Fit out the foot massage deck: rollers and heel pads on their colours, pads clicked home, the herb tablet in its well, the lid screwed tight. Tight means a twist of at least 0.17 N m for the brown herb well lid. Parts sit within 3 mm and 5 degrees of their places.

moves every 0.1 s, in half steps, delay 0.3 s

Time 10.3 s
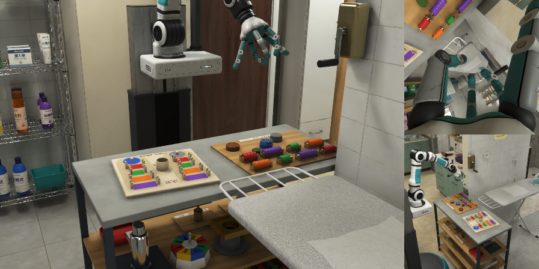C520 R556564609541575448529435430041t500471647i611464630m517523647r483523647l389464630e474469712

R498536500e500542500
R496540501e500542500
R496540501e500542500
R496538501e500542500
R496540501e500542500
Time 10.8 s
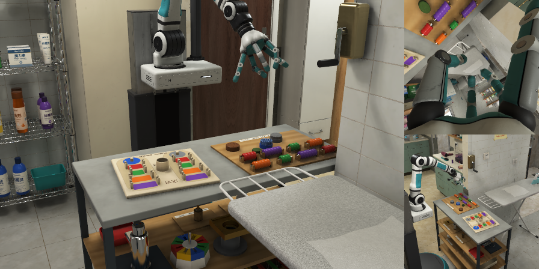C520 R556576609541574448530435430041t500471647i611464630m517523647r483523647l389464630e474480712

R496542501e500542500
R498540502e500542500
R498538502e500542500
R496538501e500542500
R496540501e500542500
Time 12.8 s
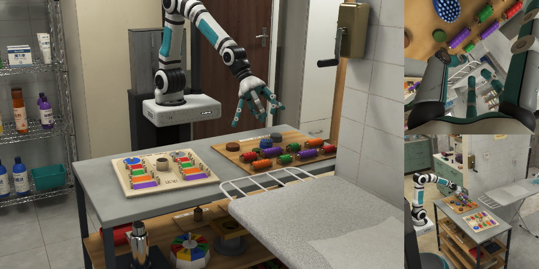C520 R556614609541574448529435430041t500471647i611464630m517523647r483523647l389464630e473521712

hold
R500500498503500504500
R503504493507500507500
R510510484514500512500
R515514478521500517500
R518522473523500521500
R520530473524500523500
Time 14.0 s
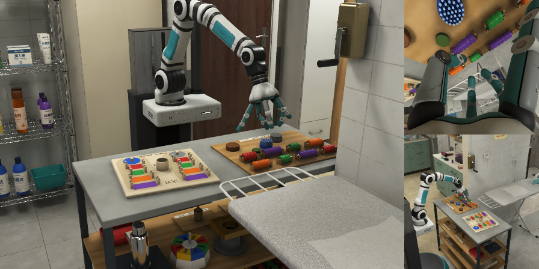C520 R562623601521593469542463417041t500471647i611464630m517523647r483523647l389464630e490529692

R500514498509500507500
hold
hold
hold
hold
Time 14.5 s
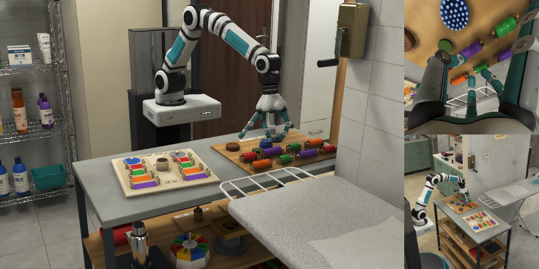C520 R563630600509598483545481413041t500471647i611464630m517523647r483523647l389464630e496535685

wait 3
R500498502
hold
R498498500
hold
hold
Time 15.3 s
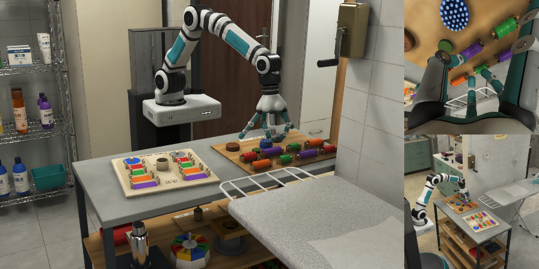C520 R563630600509598483545481413041t500471647i611464630m517523647r483523647l389464630e496535685

R496526503
R497552505
R497558505500502502500
R498546502
R498532500
R496520501
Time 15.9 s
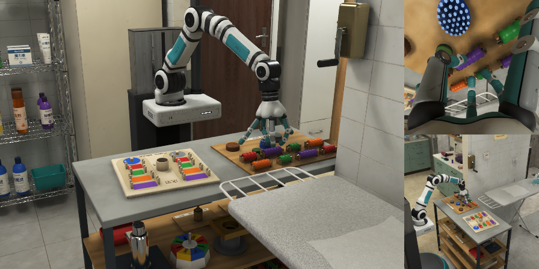C520 R563639600508598483545481412041t500471647i611464630m517523647r483523647l389464630e498537683

hold
R498500502
hold
hold
Rt500504501i503499498m498497500r502497500l497499498
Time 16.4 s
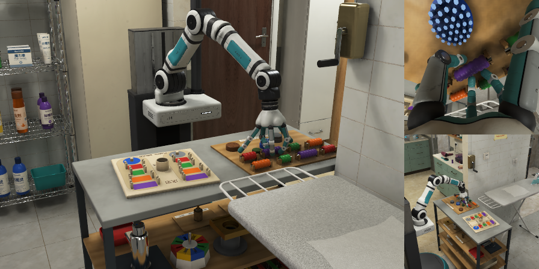C520 R563644600508598483544481412041t500471647i611464630m517523647r483523647l389464630e499539682

hold
Rt500505501i502499498l498499498
Rt500505500i502499497m498497500r502497500l498499497
Rt500505500i502500498m498497500r502497500l498500498
Rt500505500i502500497l498500497
Rt500506500i503499497m498497500r502497500l497499497
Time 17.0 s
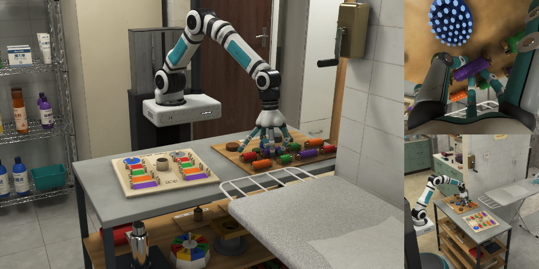C520 R563644600508598483544481412034t500476648i614463628m515521647r485521647l386463628e499539682

Ri503499497l497499497
Rt500506499r502497500
Rt500506499i502499497m499497500l498499497
Ri502499497m499496500r501496500l498499497
Rt500506499
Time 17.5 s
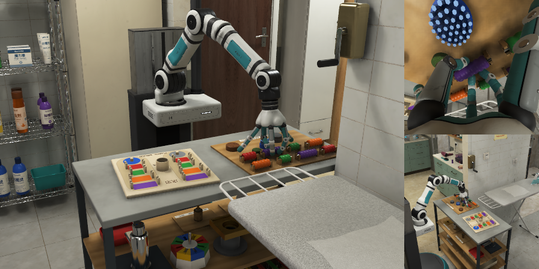C520 R563644600508598483544481412029t500479650i615463627m514519648r486519648l385463627e499539682

R498498500
R498490500
R498478498
R495454497498500498500
R487436494495500495500
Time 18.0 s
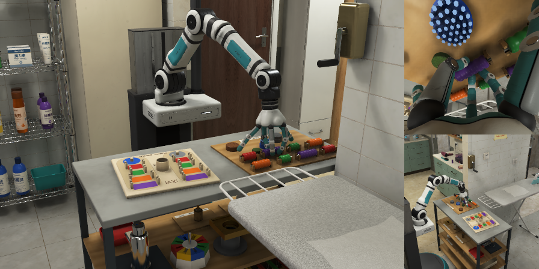C520 R563644600508598483544481412029t500479651i614463627m513519649r487519649l386463627e499539682

R459436482488500490500
R430444466482500487500
R413458457476502485500
R408470453473502484500
R406478453472504486500
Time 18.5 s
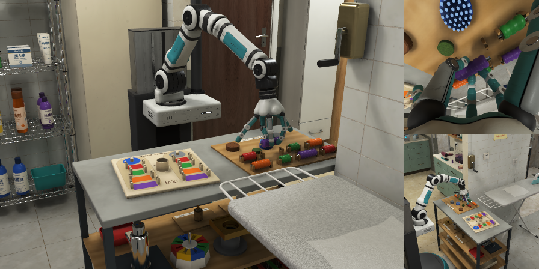C520 R558631597513596477543473414029t500479651i614463627m513519649r487519649l386463627e490532688

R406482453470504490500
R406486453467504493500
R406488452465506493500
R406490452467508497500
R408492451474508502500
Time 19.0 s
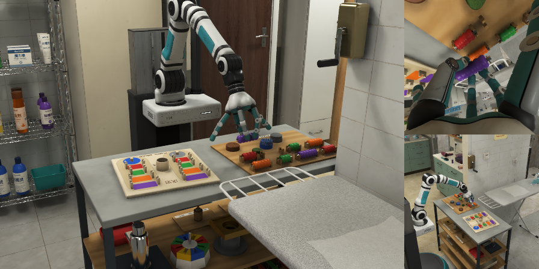C520 R534624583523585453537447423029t500479651i614463627m513519649r487519649l386463627e477525695

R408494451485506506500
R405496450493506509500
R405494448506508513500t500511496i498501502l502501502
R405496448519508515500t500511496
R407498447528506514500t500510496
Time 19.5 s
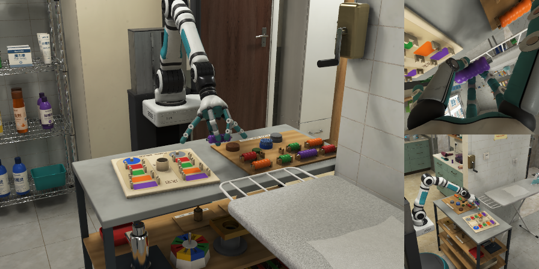C520 R509622569520572434533432435023t500484650i614463627m513517648r487516649l386463627e472525694

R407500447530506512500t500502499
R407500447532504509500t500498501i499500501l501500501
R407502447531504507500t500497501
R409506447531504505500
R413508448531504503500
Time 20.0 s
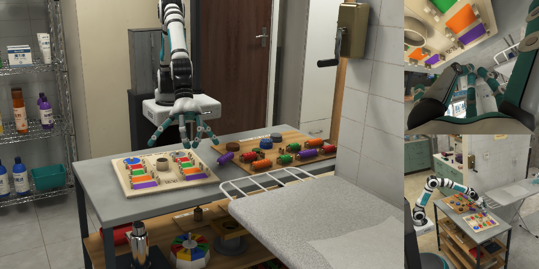C520 R487622557508585447536448423014t500495645i613463629m513516648r487516648l387463629e469530683

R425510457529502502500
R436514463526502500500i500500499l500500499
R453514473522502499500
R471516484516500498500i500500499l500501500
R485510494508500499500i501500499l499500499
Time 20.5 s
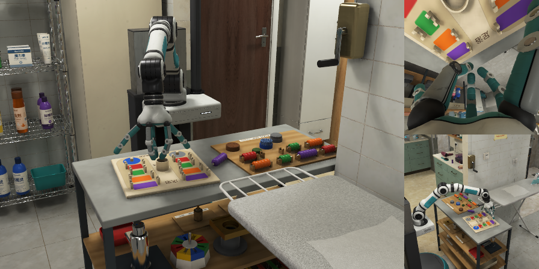C520 R462625543504597476536477410016t500492646i612463629m513516648r487516648l388463629e461551656

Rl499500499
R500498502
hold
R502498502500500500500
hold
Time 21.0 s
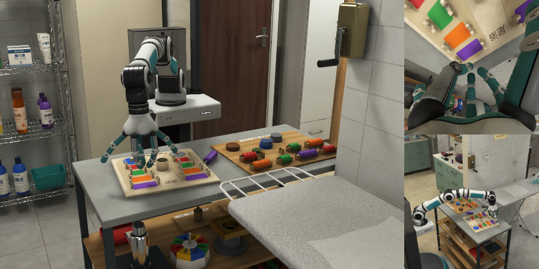C520 R456629540505599487535486407016t500492646i610464630m513516648r487516648l389464630e459561650

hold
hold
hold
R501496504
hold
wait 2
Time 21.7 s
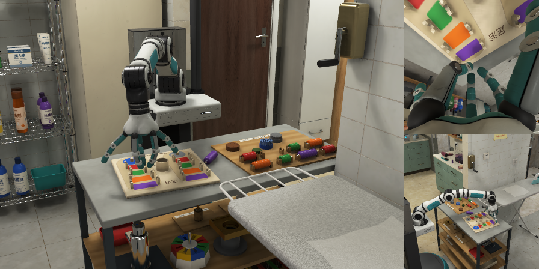C520 R456629540505599487535486407016t500492646i610464630m513516648r487516648l390464630e459561650

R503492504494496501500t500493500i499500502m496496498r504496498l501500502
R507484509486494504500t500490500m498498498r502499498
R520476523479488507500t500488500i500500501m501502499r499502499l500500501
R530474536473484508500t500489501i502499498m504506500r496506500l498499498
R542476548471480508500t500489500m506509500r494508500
